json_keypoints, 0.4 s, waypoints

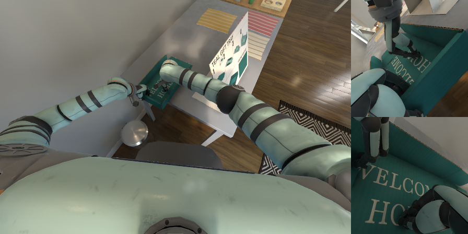R 506 112 813, -20 -12 -97, 83 51 -24, 0, tips 11 40 103, 17 35 103, 4 39 104. L 433 218 833, 0 1 -100, -89 45 0, 25, tips 12 -23 104, 18 -61 105, 3 -61 105. Base. Head 6 63. Camera 88 7 1400, 39 4 -92, 10 -100 -1
{"right": {"points": [530.1, 126.8, 929.4, 497.6, 106.9, 815.1, 514.2, 117.0, 810.4], "thumb": [10.9, 40.5, 102.8], "index": [17.4, 35.2, 102.7], "middle": [4.2, 39.4, 104.0]}, "left": {"points": [433.0, 217.4, 952.5, 413.0, 228.2, 832.6, 452.9, 207.9, 832.4], "thumb": [12.4, -23.4, 103.8], "index": [17.6, -60.9, 105.0], "middle": [2.8, -60.6, 104.6]}, "base": [0.0, 0.0, 0.000], "head": [0.099, 1.100]}

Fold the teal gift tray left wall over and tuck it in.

{"right": {"points": [530.3, 126.0, 921.7, 497.6, 106.3, 807.5, 514.5, 116.6, 802.7], "thumb": [17.0, 67.5, 86.8], "index": [15.8, 20.9, 94.0], "middle": [4.7, 30.8, 99.1]}, "left": {"points": [435.0, 218.0, 942.5, 416.1, 227.3, 822.5, 453.9, 207.7, 822.5], "thumb": [12.5, -23.9, 103.7], "index": [17.6, -59.1, 105.0], "middle": [3.8, -59.8, 104.6]}}
